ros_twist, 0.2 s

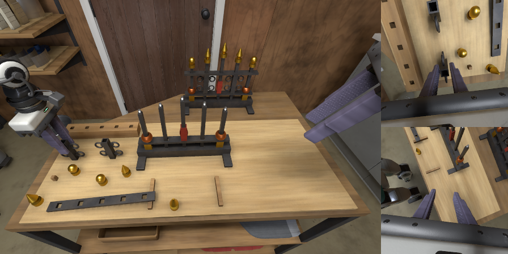R 374 -254 292, 17 29 -94, 86 -51 0, 47. L 522 377 81, 0 0 -100, -100 2 0, 28. Base. Head -3 46. Camera 151 -4 531, 69 -4 -72, -5 -100 0

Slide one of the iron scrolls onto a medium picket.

right_twist: {linear: {x: 0.000, y: 0.000, z: 0.000}, angular: {x: 0.00, y: 0.00, z: 0.00}}
right_gripper: {position: 0.047}
left_twist: {linear: {x: 0.001, y: 0.000, z: 0.000}, angular: {x: 0.00, y: 0.00, z: 0.00}}
left_gripper: {position: 0.000}
cmd_vel: {linear: {x: 0.000, y: 0.000}, angular: {z: 0.00}}
head: {pan: 0.00, tilt: 0.00}
